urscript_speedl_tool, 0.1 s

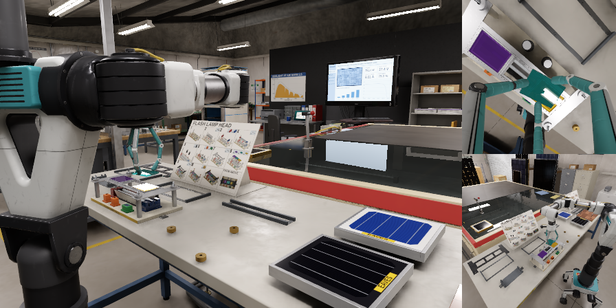R -307 240 1064, 0 100 -1, 84 -1 -54, 50, tips 0 -29 198, 30 15 199, -29 14 199. Base. Camera 374, 0 18 98, 100 2 0

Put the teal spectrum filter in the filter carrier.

speedl(in_tool([-0.031, -0.072, 0.063, 0.05, -0.06, 0.31]), a=5)
rq_move(203)
set_thumb([0.000, 0.000, 0.000])
set_index([0.000, 0.000, 0.000])
set_middle([0.000, 0.000, 0.000])
set_base([0.000, 0.000, 0.00])
